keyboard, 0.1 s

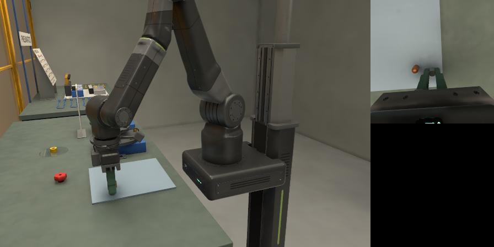R -215 389 721, 0 100 0, 35 0 -94, 15. Base. Camera 417, -1 27 96, 100 2 0

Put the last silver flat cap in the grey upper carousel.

> r3 x6
